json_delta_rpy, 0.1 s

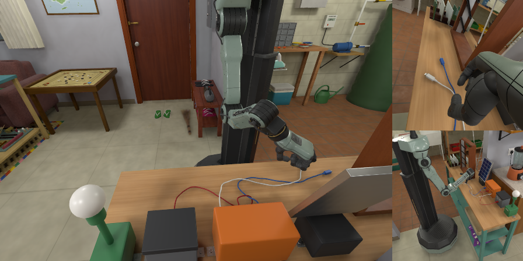R 233 457 77, -20 -2 -98, -39 92 6, 11, tips 22 35 129, 24 78 130, 8 53 90, -13 48 80. Base. Camera 837 583 557, -57 -62 -55, -73 68 -1

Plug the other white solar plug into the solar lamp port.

{"arm": {"position": {"x": -14.0, "y": 4.3, "z": -7.3}, "rotation": {"roll": -2.0, "pitch": 2.0, "yaw": -1.1}}}
